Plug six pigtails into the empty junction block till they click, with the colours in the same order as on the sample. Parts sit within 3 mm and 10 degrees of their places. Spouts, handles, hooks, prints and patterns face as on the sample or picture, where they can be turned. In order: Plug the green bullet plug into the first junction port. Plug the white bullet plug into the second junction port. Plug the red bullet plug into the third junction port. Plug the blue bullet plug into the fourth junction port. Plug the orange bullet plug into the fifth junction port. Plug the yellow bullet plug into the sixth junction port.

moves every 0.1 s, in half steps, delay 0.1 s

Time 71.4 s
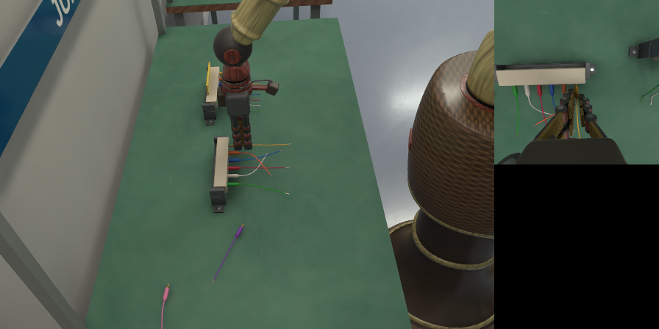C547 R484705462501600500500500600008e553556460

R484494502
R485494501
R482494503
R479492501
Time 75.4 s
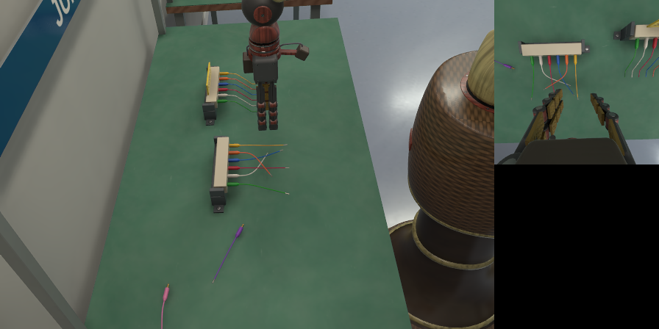C547 R500683462500600500500500600060e573538460

hold
hold
hold
hold
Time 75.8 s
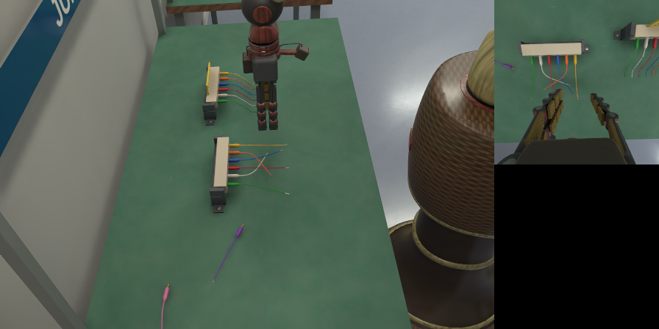C547 R500683462500600500500500600060e573538460

hold
hold
hold
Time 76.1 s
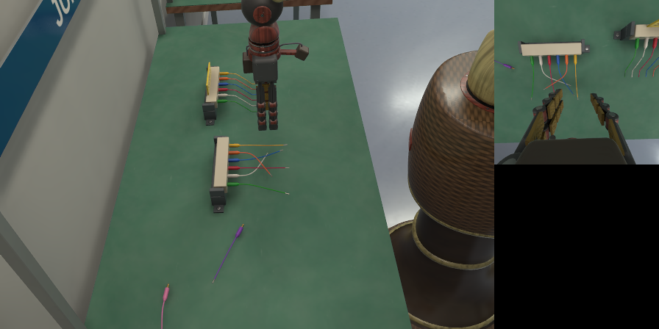C547 R500683462500600500500500600060e573538460

hold
hold
hold
R503496501
done
